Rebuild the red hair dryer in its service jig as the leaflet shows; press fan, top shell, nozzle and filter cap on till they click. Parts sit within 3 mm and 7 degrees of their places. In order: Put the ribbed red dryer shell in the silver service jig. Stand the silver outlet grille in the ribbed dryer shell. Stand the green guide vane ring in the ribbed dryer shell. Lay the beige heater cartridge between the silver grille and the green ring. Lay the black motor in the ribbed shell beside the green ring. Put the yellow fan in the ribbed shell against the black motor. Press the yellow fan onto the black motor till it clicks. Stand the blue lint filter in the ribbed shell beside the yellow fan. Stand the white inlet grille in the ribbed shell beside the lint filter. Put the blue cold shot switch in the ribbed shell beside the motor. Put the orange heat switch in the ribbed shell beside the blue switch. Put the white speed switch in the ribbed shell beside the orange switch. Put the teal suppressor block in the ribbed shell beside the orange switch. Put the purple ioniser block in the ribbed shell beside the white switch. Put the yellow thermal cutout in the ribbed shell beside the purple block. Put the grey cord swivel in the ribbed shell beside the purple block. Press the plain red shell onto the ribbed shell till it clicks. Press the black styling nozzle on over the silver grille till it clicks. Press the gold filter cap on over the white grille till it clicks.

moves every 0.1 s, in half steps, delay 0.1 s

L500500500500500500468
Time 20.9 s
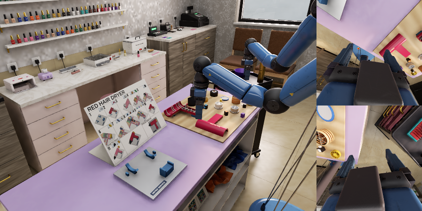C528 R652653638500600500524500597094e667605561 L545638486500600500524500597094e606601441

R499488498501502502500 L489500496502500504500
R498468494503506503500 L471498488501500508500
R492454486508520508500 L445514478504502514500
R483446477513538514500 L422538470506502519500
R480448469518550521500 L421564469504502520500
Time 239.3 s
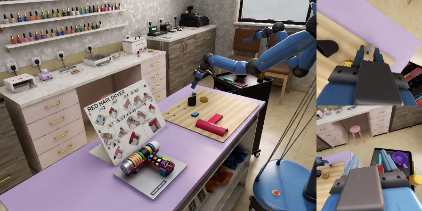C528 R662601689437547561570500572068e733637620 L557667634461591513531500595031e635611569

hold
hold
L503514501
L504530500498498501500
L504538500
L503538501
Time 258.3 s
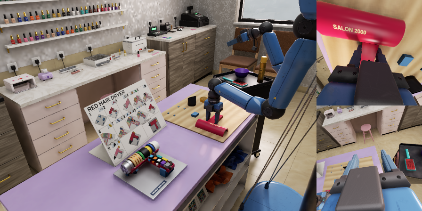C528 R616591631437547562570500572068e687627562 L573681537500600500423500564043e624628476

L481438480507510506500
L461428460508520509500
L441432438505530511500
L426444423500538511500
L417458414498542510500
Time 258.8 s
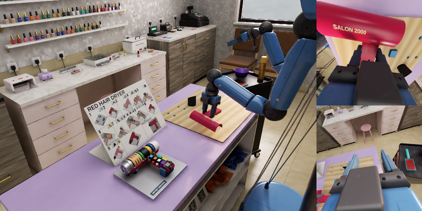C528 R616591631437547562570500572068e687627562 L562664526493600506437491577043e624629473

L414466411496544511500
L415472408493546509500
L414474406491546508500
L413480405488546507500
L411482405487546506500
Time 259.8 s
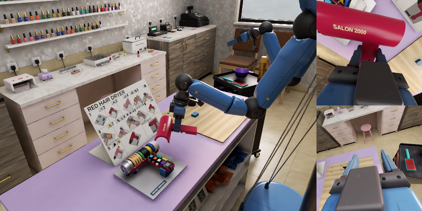C528 R616591631437547562570500572068e687627562 L515652476488599502519500598043e599622467

L417498409490546498500
L425502417493542494500
L434506428495536493500
L446510440497530493500
L461516454498524490500
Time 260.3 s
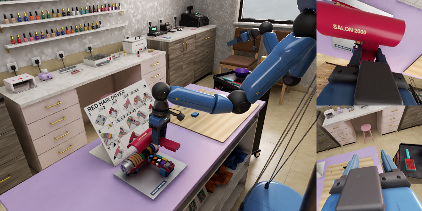C528 R616591631437547562570500572068e687627562 L495653454494600500555503583043e579611460

L477522473498514490500
L491524489499506494500
L497520497
L500512500
L501506502500500500500
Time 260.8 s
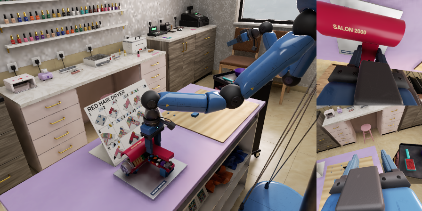C528 R616591631437547562570500572068e687627562 L491659448500600500563500578043e570603456

hold
L500500500
hold
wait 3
L503506501497500503500
L503516503493500505500
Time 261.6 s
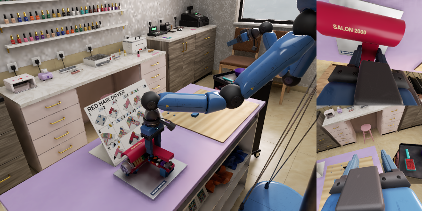C528 R616591631437547562570500572068e687627562 L491660448500600500563500578043e570603456

L503522503493500505500
L501520502493500505500
L501518502495500504500
L501514502
L501510502
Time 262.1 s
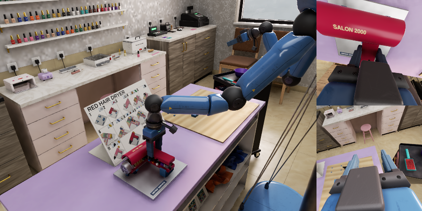C528 R616591631437547562570500572068e687627562 L491665449496600494563507578043e573606458

L500506500
L499502498498500501500
L498498496
L498498496
L498500496
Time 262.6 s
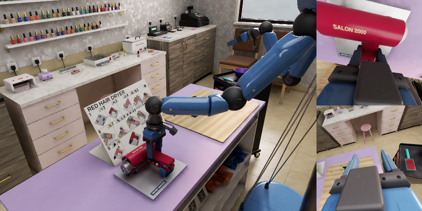C528 R616591631437547562570500572068e687627562 L491667449496600494563508578043e573606458

L499502498504500498500
L499502498507500497500
L500502500507500495500
L500504500507500495500
L500506500505500496500
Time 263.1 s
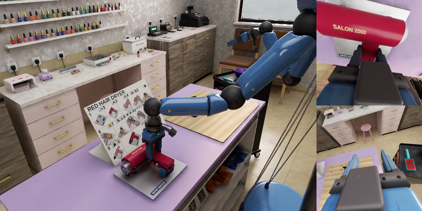C528 R616591631437547562570500572068e687627562 L491667448498600497563503578043e571604457

L500506500
L502506499502500499500
L502504499
hold
hold
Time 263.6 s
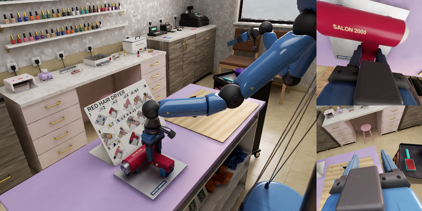C528 R616591631437547562570500572068e687627562 L491669448500600500563500578043e570602456

L500504500
L500508500
L502510499
L502514499
L502518499
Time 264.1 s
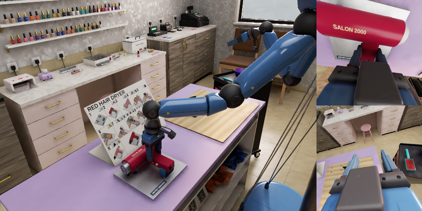C528 R616591631437547562570500572068e687627562 L491669448499600500563500578043e570602456

L502520499
L502522499
L502524499499500498500
hold
hold
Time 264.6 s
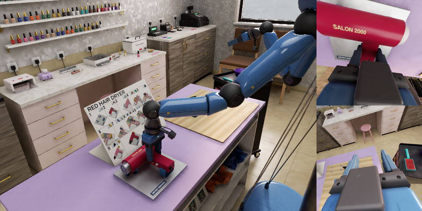C528 R617591631437547562570500572068e687627562 L491669449499600500563500578043e569602456

hold
L502516499
L502510499
L502504499
L502500499
L502498499
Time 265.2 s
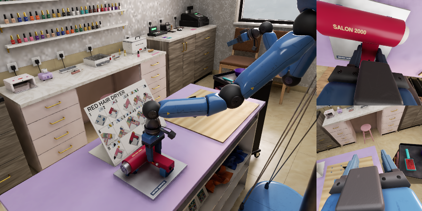C528 R616591631437547562570500572068e687627562 L491669449500600500563500578043e570603456

L502494499
hold
hold
hold
L500496500501500502510
L500496500501500502506
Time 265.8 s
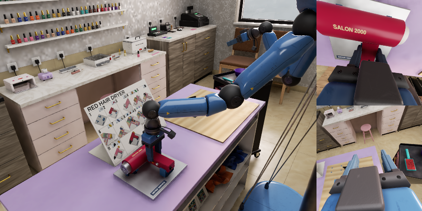C528 R615591631437547562570500572068e687627562 L491669448500600500563500578043e570603456

hold
hold
hold
hold
hold
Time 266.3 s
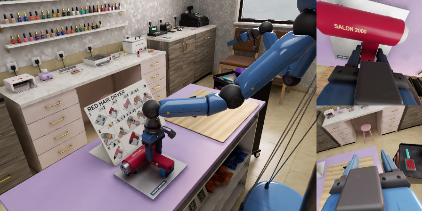C528 R616591631437547562570500572068e687627562 L491669448500600500563500578049e570603456

hold
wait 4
L502480506500498500519
L504460515501494502500
L512452547501486508500
L521452580501478513500
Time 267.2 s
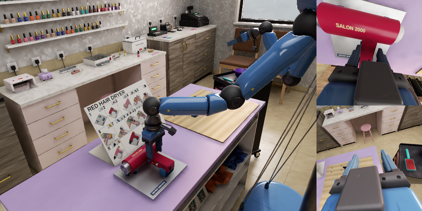C528 R616591631437547562570500572068e687627562 L491664450499600501561500579049e572604457

L527458604501470517500
L529466618502466519500
L530474624502464519500
L529480623502464519500
L529484623504464520500
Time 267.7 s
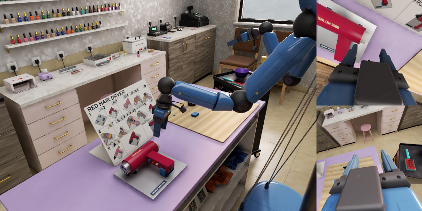C528 R616591631437547562570500571068e687627562 L498654478483598499536508593068e585615469

L531486622504464520500
L533488621502464521500
L531490624502466521500
L531492624502466521500
L531494622504464520500
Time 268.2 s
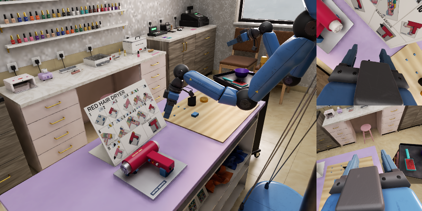C528 R616591631437547562570500571068e687627562 L507650511465593492501509600068e595619482

L533498621504464520500
L532500619502464521500
L531504613502466519500
L529508603503470516500
L523510579504476514500
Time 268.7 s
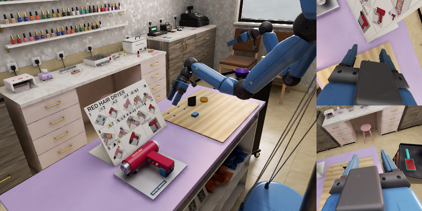C528 R616591631437547562570500571068e687627562 L515650544453586479467505594068e598613500

L516512556502484510500
L509512531502490506500
L503510512
L501506502
hold
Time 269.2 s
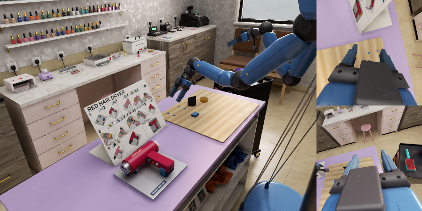C528 R616591631437547562570500572068e687627562 L519653558449582473453500588068e598607511

hold
hold
B500498500
B500489500
B500477500
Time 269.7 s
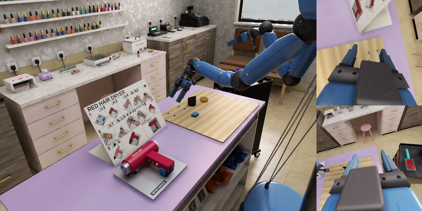C528 R616591631437547562570500572068e687627562 L519654558449582474454500589068e598607511

B501466500
B501457499
B500450499
B500446499
B501446499
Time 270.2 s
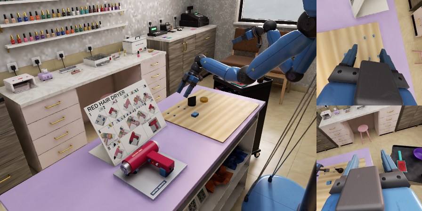C528 R630591649437547562570500571068e699627577 L533654577449582474454500589068e610607526

B501449500
B500455500
B500462499
B500472499
B500484500
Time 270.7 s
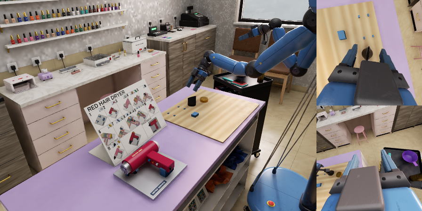C528 R647591669437547562570500571068e716627598 L549653597449582474454500589068e627607547

hold
hold
hold
hold
hold
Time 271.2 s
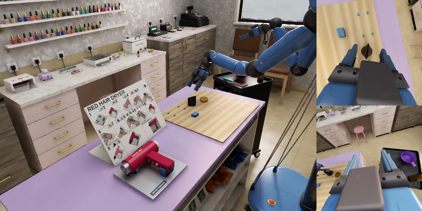C528 R647591669437547562570500571068e719627601 L550654597449582474454500589068e629607550

hold
hold
hold
hold
hold
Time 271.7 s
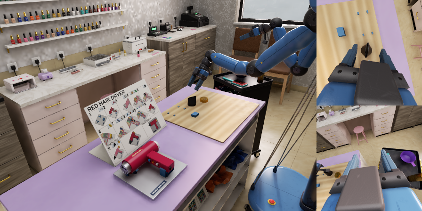C528 R648591670437547562570500571068e719627601 L551653598449582474454500589068e629607550

R500502500 L500502500
R503514501e500516500 L503514501e500516500
R503532501e498532501 L503530501e500534500
R500542500e498542501 L500540500e500542500
R498538501e499540503 L498538501e500540500
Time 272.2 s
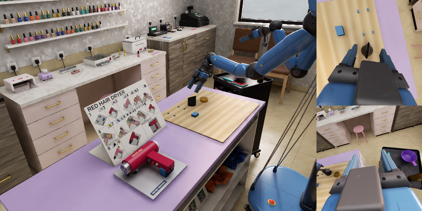C528 R648596670437547562570500571068e719631601 L551658598449582474454500589068e629611550

R499528498e499532503 L497530499e500532500
R499512498
R502502499 L502500499
hold
hold
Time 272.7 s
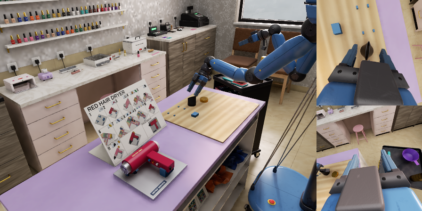C528 R648601670437547562570500571068e719637601 L550663598449582474454500589068e629617550

hold
L492504492500498500500
L485508485
L488512488
L498516496
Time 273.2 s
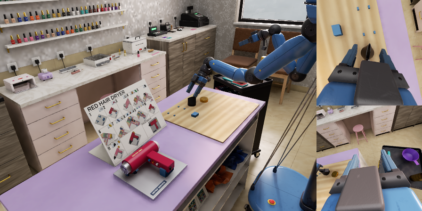C528 R648601670437547562570500571068e719637601 L549665596450582473453500588068e628617549

L502514499
L500510500
hold
hold
L500500500
hold
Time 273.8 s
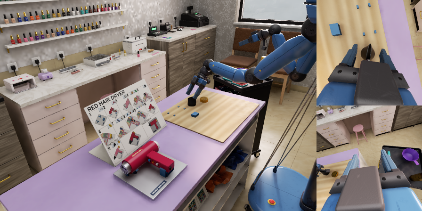C528 R648601670437547562570500571068e719637601 L548667596449582473453500588068e628617549

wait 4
L503500501
hold
L501500502
hold
hold
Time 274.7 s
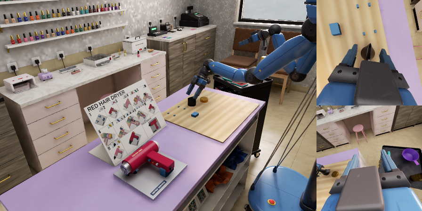C528 R648601670437547562570500571068e719637601 L549668596449582473453500588068e628617549

L502518499498498501500
L501538502
L501550502
L500552500
L500538500
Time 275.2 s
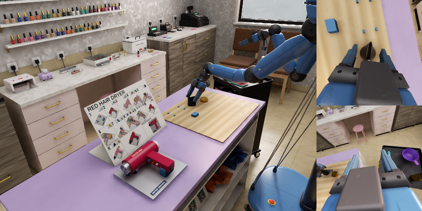C528 R648601670437547562570500571068e719637601 L549675596449582472452501588068e628615551

L500522500
L502510499
hold
L500500500
hold
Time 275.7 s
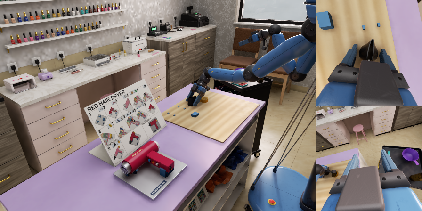C528 R648601670437547562570500571068e719637601 L549681596449582472452500588068e627614552

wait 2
L500500500500500500460
L500500500500500500460
L500498500500500500460
L502498499500500500460
L502500499500500500490
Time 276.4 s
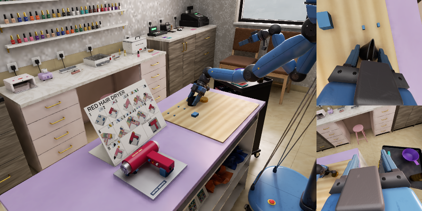C528 R648601670437547562570500571068e719637601 L549681597449582472452500588055e627614552

L500500500500500500490
L500500500500500500490
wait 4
L500478500
L502454499501500497500
R500498500 L508430494509498492500
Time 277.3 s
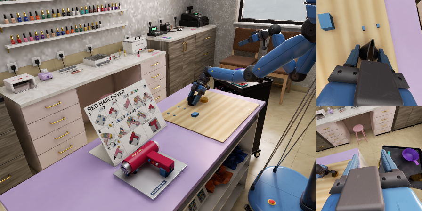C528 R648601670437547562570500571068e719637601 L549678597450582473453500588055e627615551

L515412485520496481500
L526414476533494466500
L535426470544494455500
L539444468548494451500
L541456469550494448500
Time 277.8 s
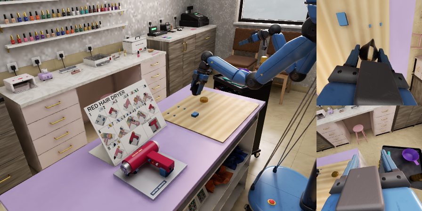C528 R648601670437547562570500571068e719637601 L556657591475597497448489584055e627621541

L541464469550494448500
L541468469551494447500
L541472469551494447500
L540476467550494448500
L537482469548494451500
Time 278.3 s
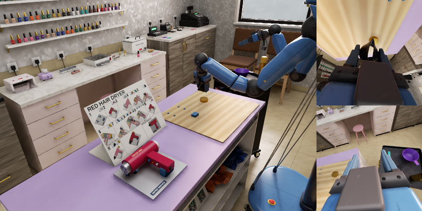C528 R648601670437547562570500571068e719637601 L567648583520588543435479573055e622625526

L531490471544494455500
L525496476535494465500
L517504484525496476500
L509510492513498486500
L506510498506500493500
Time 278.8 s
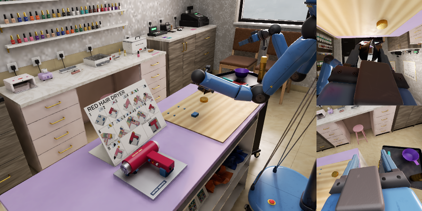C528 R648601670437547562570500571068e719637601 L574647577542560569425479563055e624629515

L502506499503500497500
hold
hold
hold
hold
B500504500
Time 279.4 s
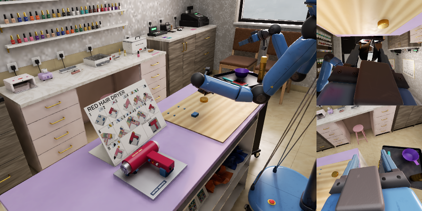C528 R648601670437547562570500571068e719637601 L574648577543557570425480563055e624629514

B500509500
B500514500
B499518500
B499523500
B500527500
